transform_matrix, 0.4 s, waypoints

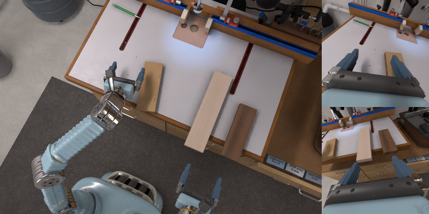R 406 -276 1078, 88 -1 -47, -1 -100 0, 94. L 644 101 1059, 87 16 -47, 18 -98 0, 94. Camera 357 -171 1952, 22 12 -97, 40 -92 -2
right matrix: 0.466 -0.009 0.885 0.406 -0.007 -1.000 -0.007 -0.276 0.885 -0.003 -0.466 1.078; gripper: 0.094
left matrix: 0.461 0.176 0.870 0.644 0.083 -0.984 0.155 0.101 0.883 0.001 -0.469 1.059; gripper: 0.094

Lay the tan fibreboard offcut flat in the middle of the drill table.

left matrix: 0.397 0.218 0.891 0.542 0.088 -0.976 0.199 -0.002 0.913 -0.001 -0.407 1.057
